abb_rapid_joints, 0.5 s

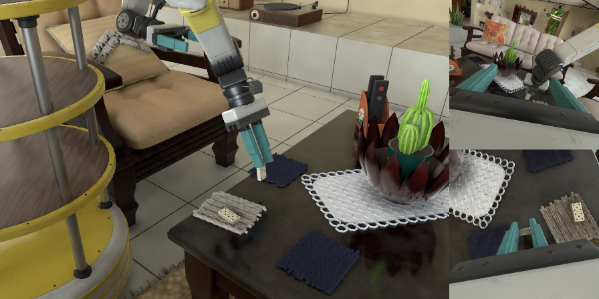R joints 20 98 38 77 56 -62 132, 679 -140 92, 33 -38 -86, -75 -66 0, 24. L joints 39 80 3 119 104 81 -21, 533 121 310, 75 -66 -7, -65 -75 9, 110. Camera 512 -971 588, 8 87 -49, 100 -8 1
T_ROB_R: MoveAbsJ [20.2,98.0,38.1,77.1,55.6,-62.1,131.6], vmax, fine, tool0;
T_ROB_R: g_MoveTo 24.4;
T_ROB_L: MoveAbsJ [39.2,79.6,3.0,119.1,104.4,81.2,-21.2], vmax, fine, tool0;
T_ROB_L: g_MoveTo 110.0;

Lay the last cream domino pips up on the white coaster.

T_ROB_R: MoveAbsJ [25.6,98.4,29.3,87.4,41.5,-70.0,149.3], vmax, fine, tool0;
T_ROB_R: g_MoveTo 22.1;
